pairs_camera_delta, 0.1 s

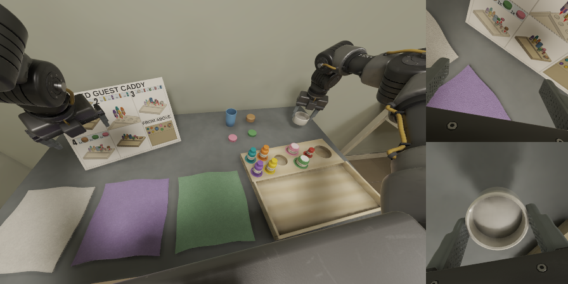R 447 -131 731, 5 58 81, 91 31 -28, 69. L -365 -26 408, -35 33 88, 69 -54 48, 110. Base. Head -11 49. Camera 553, 0 -66 -75

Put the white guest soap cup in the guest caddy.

R: position x=+13 y=+33 z=-32 rotation rx=-0.1 ry=+1.0 rz=+1.9 grip=-7 | L: position x=+0 y=+0 z=-1 rotation rx=+0.1 ry=+0.0 rz=+0.0 | base forward=+0 left=+0 turn_left=+0.0
